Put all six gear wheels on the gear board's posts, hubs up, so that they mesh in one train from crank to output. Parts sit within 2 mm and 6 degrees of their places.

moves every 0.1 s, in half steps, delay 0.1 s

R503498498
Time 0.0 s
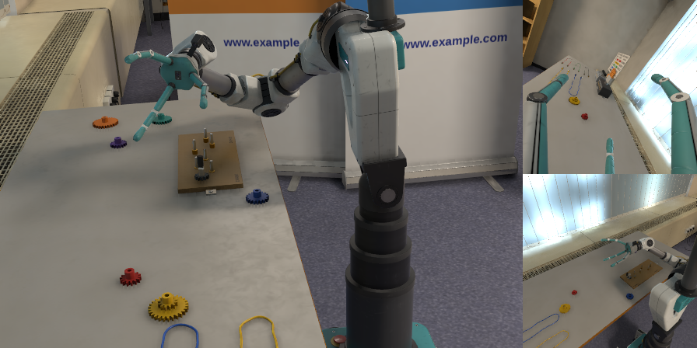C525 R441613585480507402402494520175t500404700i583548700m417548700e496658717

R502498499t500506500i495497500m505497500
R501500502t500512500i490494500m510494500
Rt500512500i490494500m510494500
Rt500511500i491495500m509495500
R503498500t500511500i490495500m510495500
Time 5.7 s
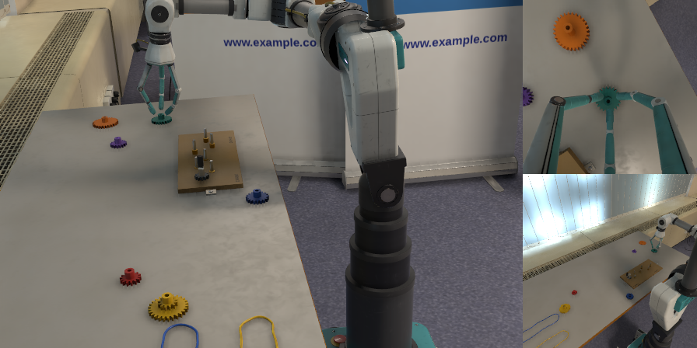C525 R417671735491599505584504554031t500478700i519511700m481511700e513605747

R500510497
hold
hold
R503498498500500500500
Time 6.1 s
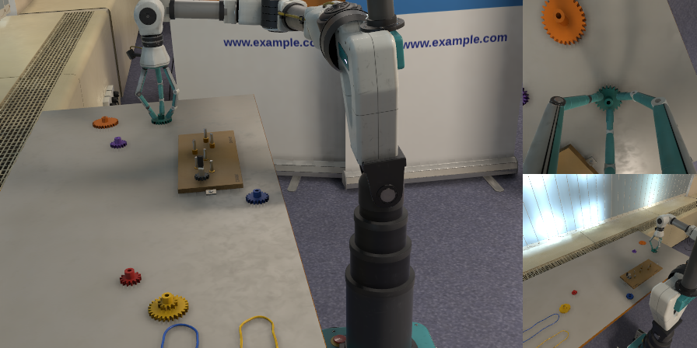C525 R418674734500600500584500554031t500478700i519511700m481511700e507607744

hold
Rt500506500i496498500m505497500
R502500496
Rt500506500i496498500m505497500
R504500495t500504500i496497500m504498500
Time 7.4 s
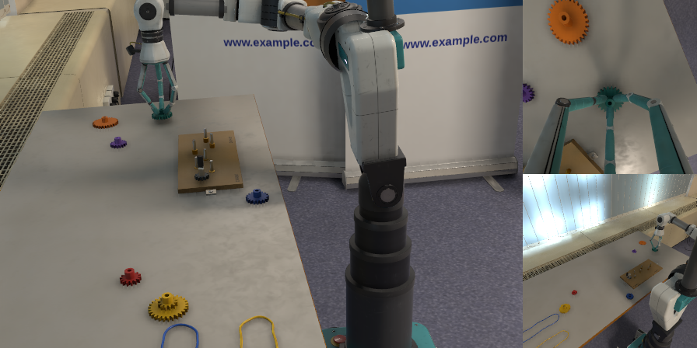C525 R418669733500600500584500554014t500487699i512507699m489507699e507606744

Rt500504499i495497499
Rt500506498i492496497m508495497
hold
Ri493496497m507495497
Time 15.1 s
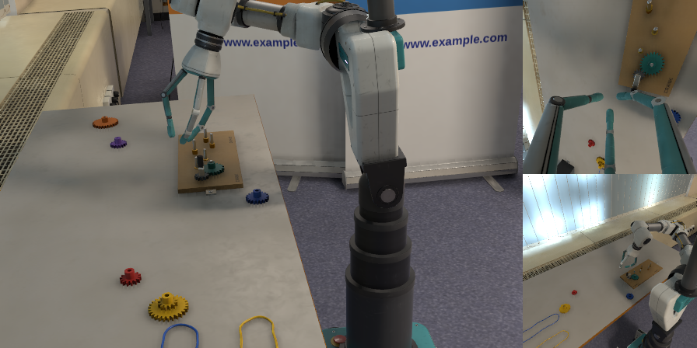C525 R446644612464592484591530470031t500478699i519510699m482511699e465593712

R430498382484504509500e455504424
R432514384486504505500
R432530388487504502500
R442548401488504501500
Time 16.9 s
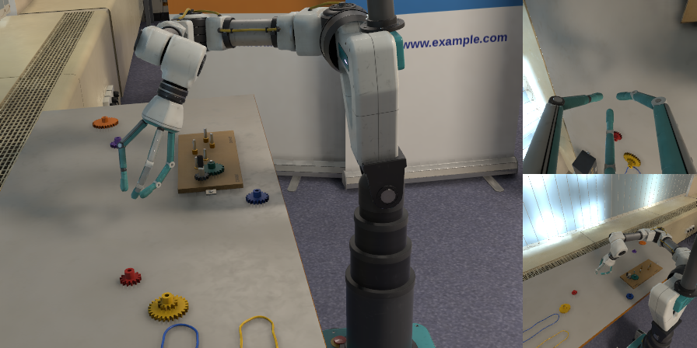C525 R425659578458586472587530462031t500478699i519510699m482511699e452604684

B494552500
B494558500
B494559500
B494557500
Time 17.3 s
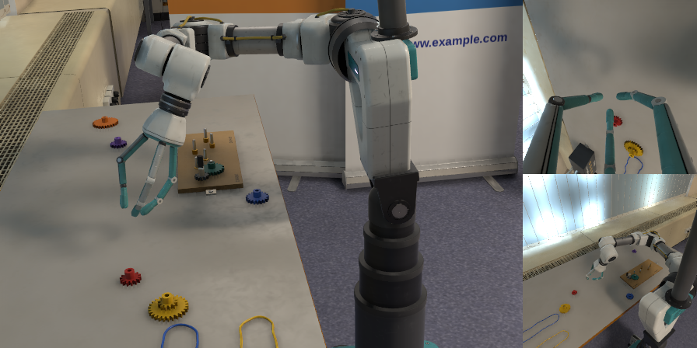C525 R429659555458587473587530462031t500478699i519510699m482511699e454604661

B494552500
B495543500
B497532500
B498519500
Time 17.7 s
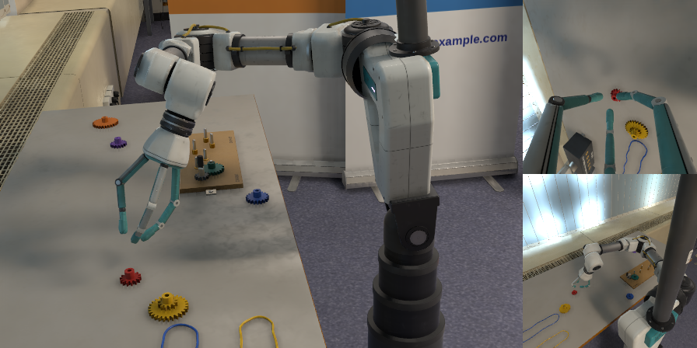C525 R433659532458587473587530462031t500478699i519510699m482511699e459604641

hold
hold
hold
hold
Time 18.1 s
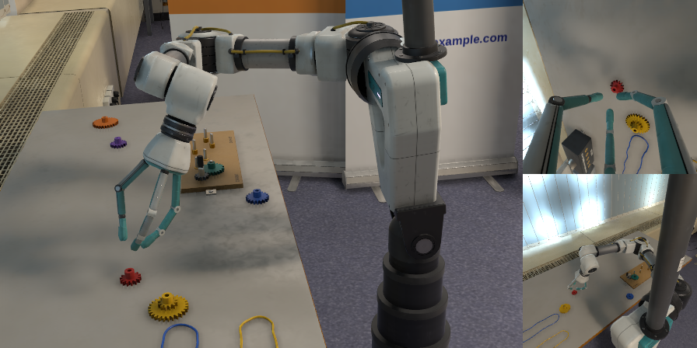C525 R434659528458587473587530462031t500478699i519510699m482511699e460604637

hold
hold
hold
hold
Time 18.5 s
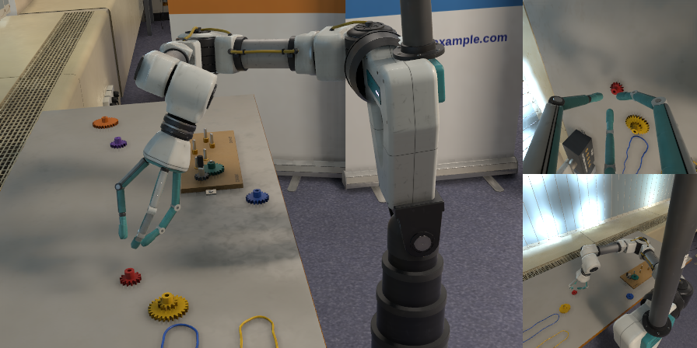C525 R434659528458587472587530462031t500478699i519510699m482511699e460604636

hold
hold
R491504492509500488500
R481510485516500475500
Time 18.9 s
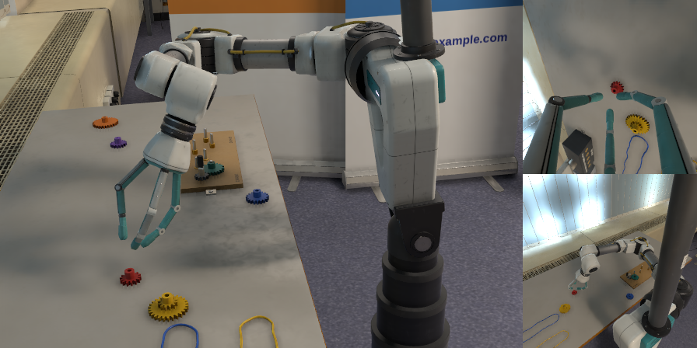C525 R434659528458587473587530462031t500478699i519510699m482511699e460604636

R473522478522500466500
R473534478525500463500
R478542481525500463500
R485544487525500463500
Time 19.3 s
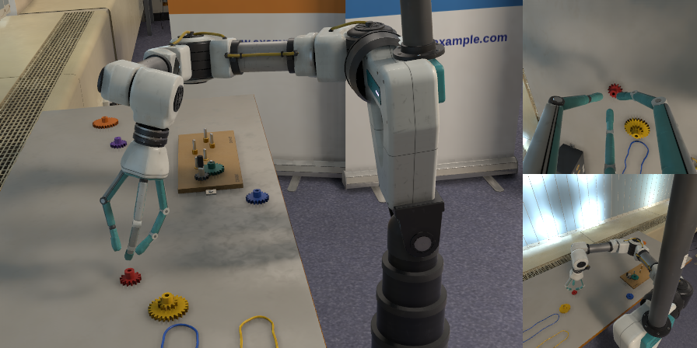C525 R430664526476596484592518465031t500478699i519510699m482511699e457604627

R490540490525500463500
R494536492523500465500
R498530494516500475500
R499524496
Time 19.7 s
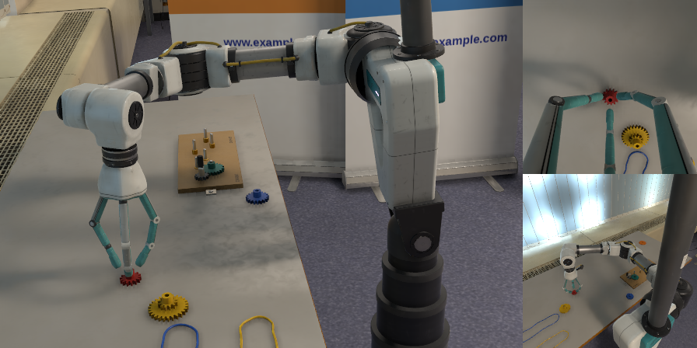C525 R429672525496600498594503466031t500478699i519510699m482511699e455606614

hold
hold
hold
hold
R503502500t500502500i498499500m501499500
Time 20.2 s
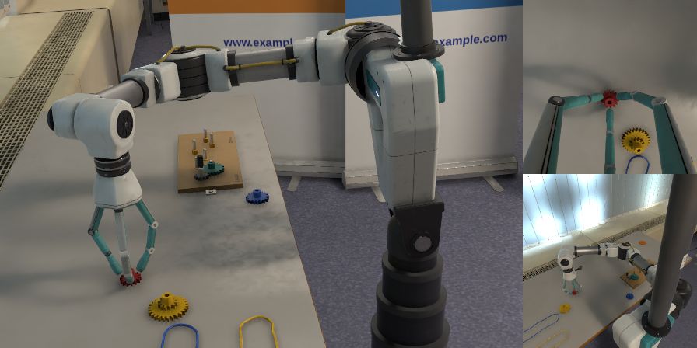C525 R429674525500600500594500466031t500478699i519510699m482511699e455608610

R503504500t500504500i496498500m503498500
R503504500
Rt500504500i496498500m503498500
Rt500504500i496498500m503498500
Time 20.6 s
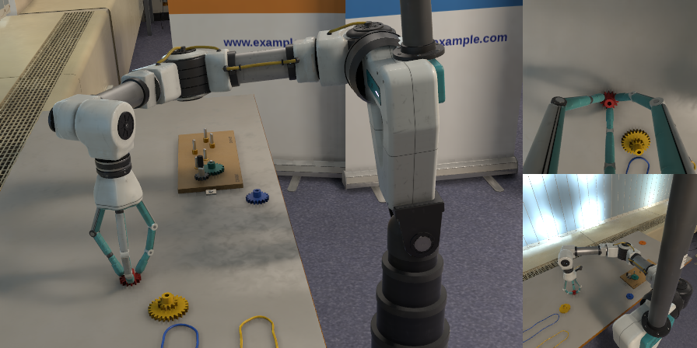C525 R430675526500600500594500466024t500482699i515509699m484509699e455608611

Rt500504500m503498500
R502492499t500499500i499500500m500501500
R503482500t500509496i488493495m512493495
R504458505t500520492i476486489m524486489
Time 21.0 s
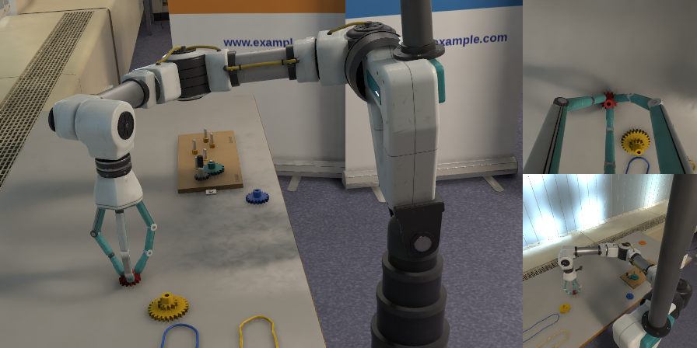C525 R430674526500600500594500466018t500484699i512507699m487508699e455608611

R504438509t500521492i475485488m525485488
R503444508t500521492i475485488m525485488
Rm525484488
Rt500521492i476484488
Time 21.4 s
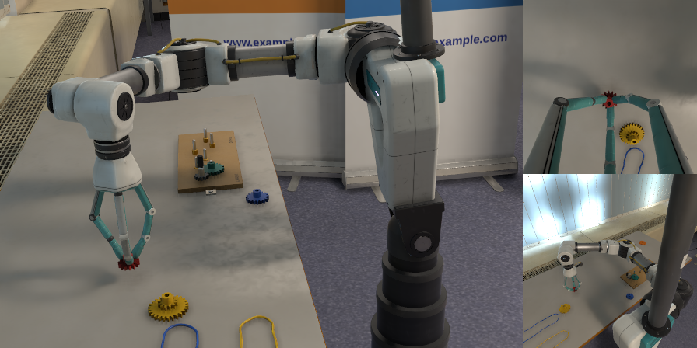C525 R430666527500600500594500466011t500487697i509506698m490507698e455604612

hold
hold
R509482518492500513500t500522492i475484488m525483488
R515466539485500527500
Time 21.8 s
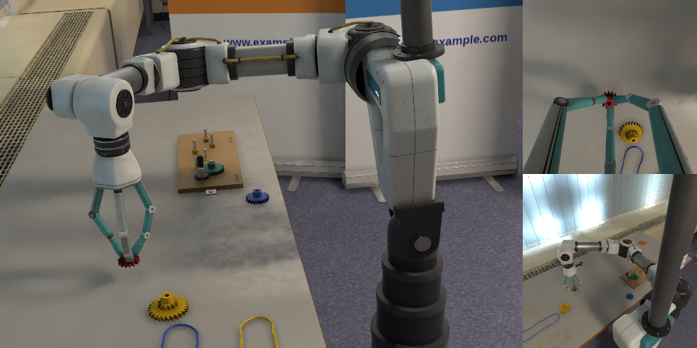C525 R430666527500600500594500466011t500487698i509506698m490507698e455603612

R523452573479500539500
R531448597480500543500
R534452615483502543500t500520492i477484488m523484488
R535460622486502541500
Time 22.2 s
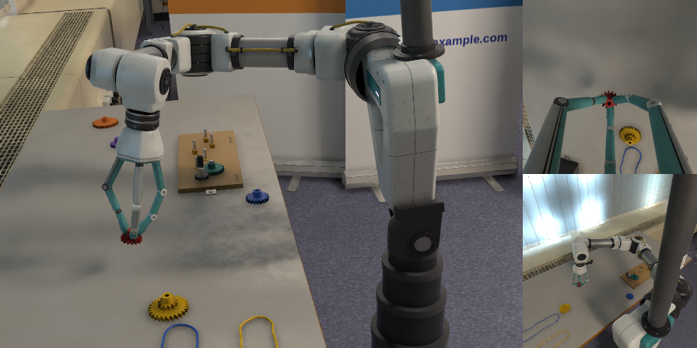C525 R432658539478597489592517465011t500487698i509506698m490507698e458601631

R535466625492500536500
R533472626497500530500
R532476624503502520500e583488623
R530480625508502511500e586486610
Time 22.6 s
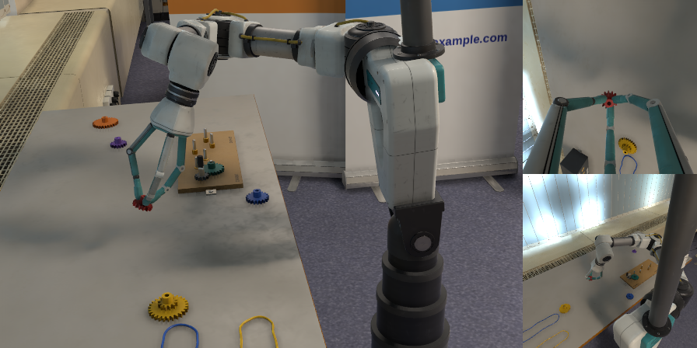C525 R435653560459590484587534463011t500487698i509506698m490507698e469600656

R529484624512504506500e588488602
R527488625516504501500e590490595
R527490625516504501500t500520493m523483488
R527492625517504499500
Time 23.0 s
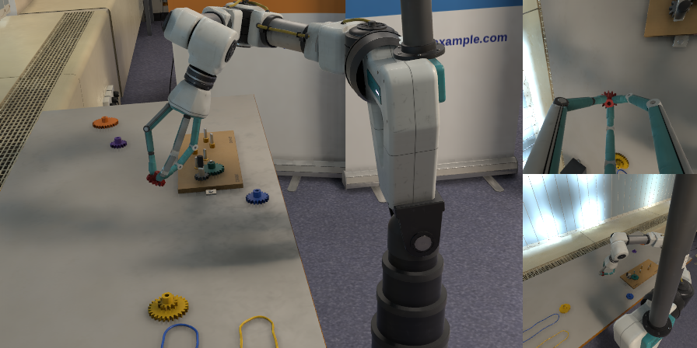C525 R440650581455589490585539464011t500487698i509506698m490507698e483597673

R527494625517504499500
R529498627519504498500
R526502626518504497500
R526506626516502495500t500520493i478484489m522483489
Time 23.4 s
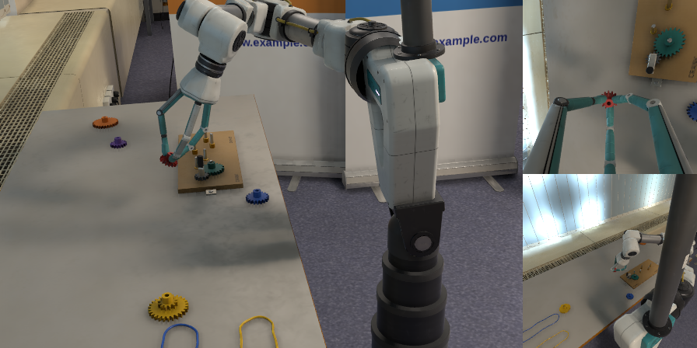C525 R444650603455589500584542466011t500487698i509506698m490506698e500597686

R525508625516502491500
R525512625513502485500
R521518620509504476500t500519493i479485489m522484489
R516524611503502465500i480485490m521485489
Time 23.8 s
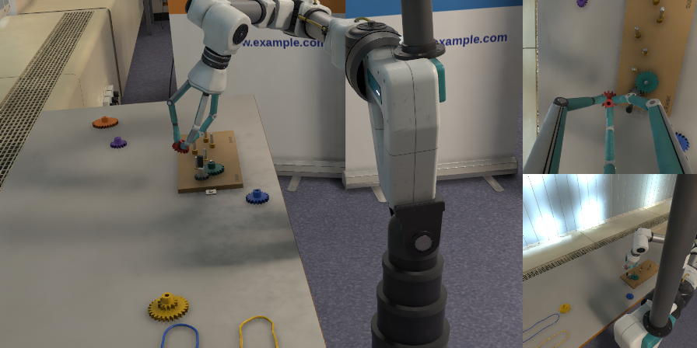C525 R448652625460591507586540469011t500487698i509505698m490506698e518598695

R510532593497502460500
R506540571492500456500
R501538544490500460500
R500530523492500466500
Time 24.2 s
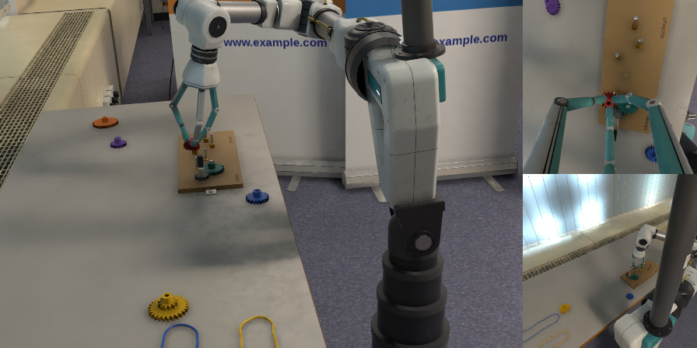C525 R451658640482598505593518468011t500487698i509505698m490506698e526599698

R498522507493500475500
R500514500494500482500
R499510498496500488500
R500504497497500492500
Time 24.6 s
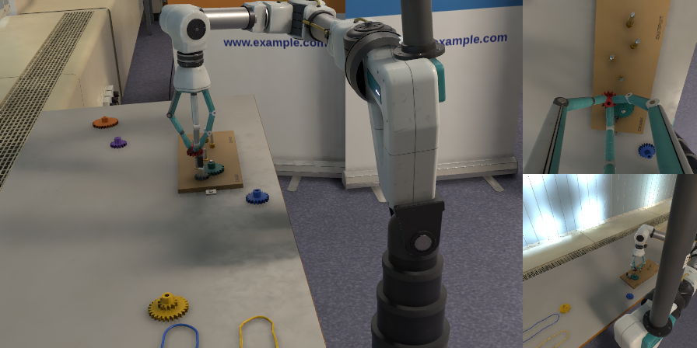C525 R451662642497600501594503467011t500487698i509505698m490506698e523601697

R502502499
hold
Rt500520493i480484490m521484490
hold
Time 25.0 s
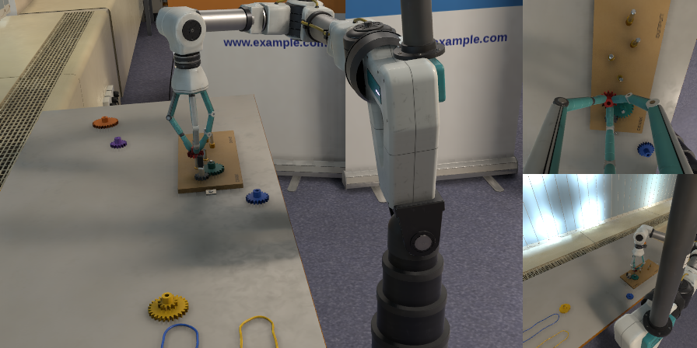C525 R451663642500600500594500467011t500487698i509505698m490506698e521601696

hold
R502498496500504500500
R504500495
R504506495500504500500t500519493i480486490m519484490
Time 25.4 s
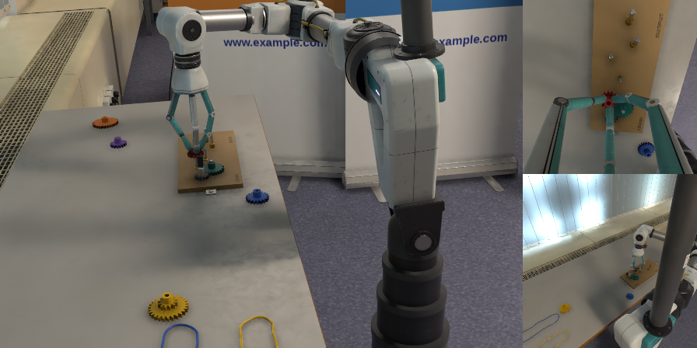C525 R451663642500600500594500466011t500486698i509505698m490506698e521601696

R504510495e503496500
R503514498500502500500
R503516498
R502520499
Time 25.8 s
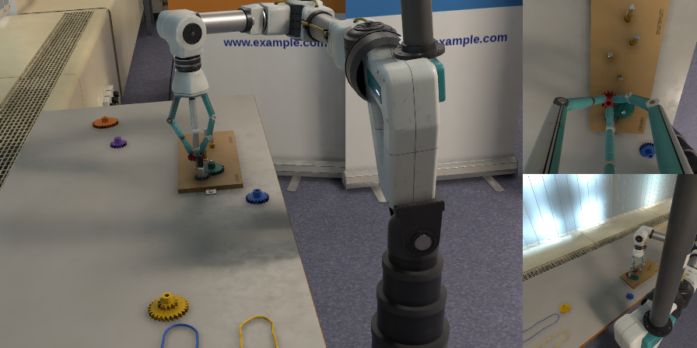C525 R451665642500600500594500465011t500486698i509505698m490505698e521601696

R502520499
R502518499
R502516499
R502516499
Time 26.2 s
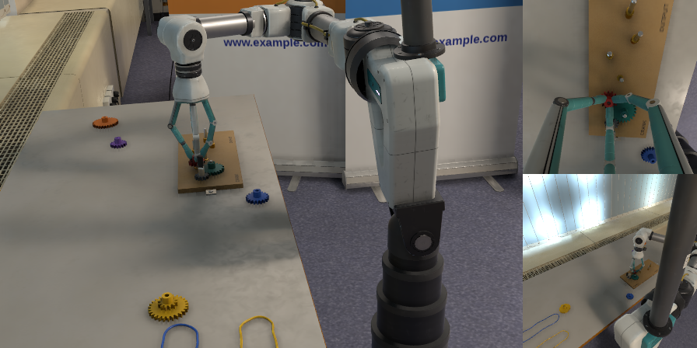C525 R451669642500600500594500465011t500486698i509505698m490505698e522601696

R502514499i481485490m520484490
hold
hold
hold
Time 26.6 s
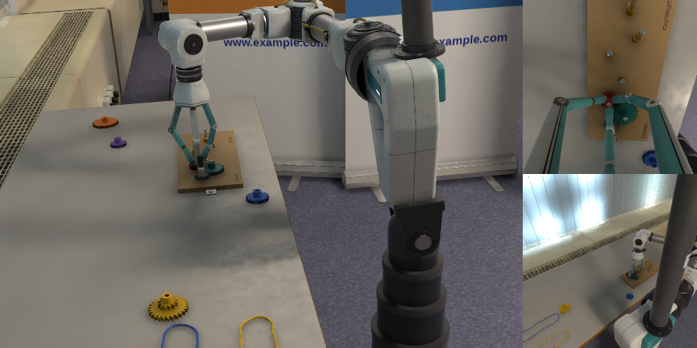C525 R451671642500600500594500465011t500486698i509505698m490505698e522602696

R502502499t500510497i490492496m510492496
Rt500499500i500500501m500500501
Ri501500500m499500500
R502498499t500499500i501501500m499500500
R502474499t500498500i502501499m499501499
R502446493501500502500t500498500i502501500m498501500
R506418468504500515500t500497500i503501500m497501500
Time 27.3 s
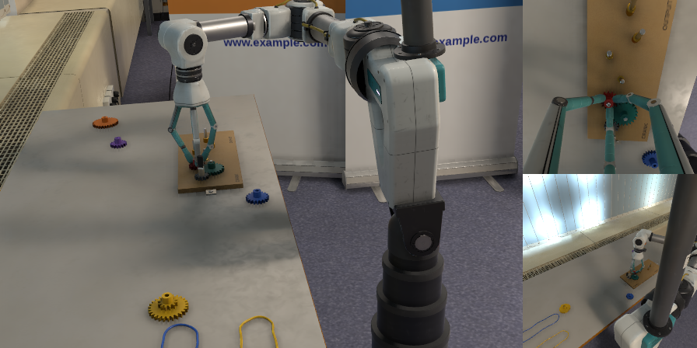C525 R451671642500600500594500465017t500484698i511506698m487507698e522602696

R508404438507500530500t500499500i503501500m497501500
R511412406509500541500t500498501i505503501m496502501
R510426384508500547500t500498501i504503501m497502501
R509444370502500546500t500498501i504502501m498502501e455478484
